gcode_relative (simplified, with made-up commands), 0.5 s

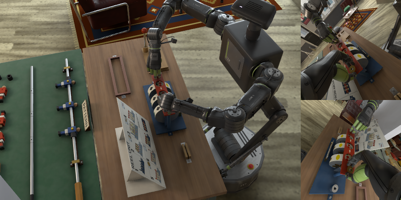R 445 -188 1027, -1 0 -100, 42 91 0, 20, tips 15 29 124, 24 63 125, 6 66 126, -10 40 66, -21 39 60. L 483 64 1028, 0 -1 -100, 31 95 -1, 22, tips 15 -28 125, 24 -65 126, 6 -66 125, -10 -40 66, -21 -39 60. Base. Camera 883 1036 2392, -19 -60 -77, -94 35 -4

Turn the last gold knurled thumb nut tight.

T1 G91 G1 X0.3 Y0.2 Z-0.4 A-0.3 B-0.2 C0.1 S2.5
T1 M100 (thumb) 2.4 25.7 -10.6
T1 M100 (index) -2.6 -13.0 -4.5
T1 M100 (middle) -0.9 -12.9 -6.2
T1 M100 (ring) 0.1 0.0 -4.9
T1 M100 (little) 1.0 0.3 -4.9
T2 G91 G1 X0.0 Y0.0 Z0.0 A0.0 B0.2 C0.2 S2.7
T2 M100 (thumb) 2.6 -26.6 -10.6
T2 M100 (index) -1.7 15.6 -4.7
T2 M100 (middle) -1.0 14.2 -5.2
T2 M100 (ring) 0.1 -0.1 -4.1
T2 M100 (little) 0.4 0.0 -3.9
